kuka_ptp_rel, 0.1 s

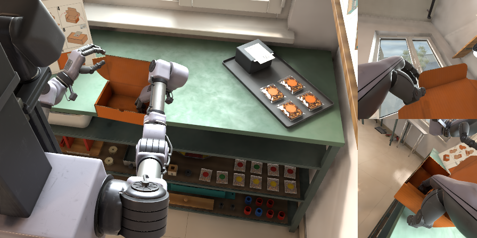R joints 49 -9 59 30 -101 -74, 625 -88 818, 1 -3 -100, 2 100 -3, 57, tips 15 12 124, 24 83 125, 5 83 125, -14 82 122, -36 83 110. L joints 25 1 96 80 -34 -50, 692 99 1012, 70 -66 -28, -35 3 -94, 22, tips 20 -31 123, 23 -70 125, 5 -66 126, -12 -61 121, -31 -61 110. Torso joints 357. Base. Camera -281 -364 1866, 64 12 -76, 16 -99 -2

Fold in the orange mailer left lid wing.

R: PTP_REL {A1 0.06, A2 0.07, A3 -0.07, A4 0.03, A5 0.00, A6 -0.04}
R: GRIP(61.0)
R: SET_middle({middle_x 0.0, middle_y -0.1, middle_z 1.0})
L: PTP_REL {A1 -0.10, A2 0.12, A3 0.37, A4 -0.26, A5 -0.01, A6 0.47}
L: GRIP(45.0)
L: SET_thumb({thumb_x -0.3, thumb_y 3.6, thumb_z 0.9})
L: SET_index({index_x 0.2, index_y -3.1, index_z 0.0})
L: SET_middle({middle_x 0.0, middle_y -3.0, middle_z 0.1})
L: SET_ring({ring_x -0.3, ring_y 1.2, ring_z 0.0})
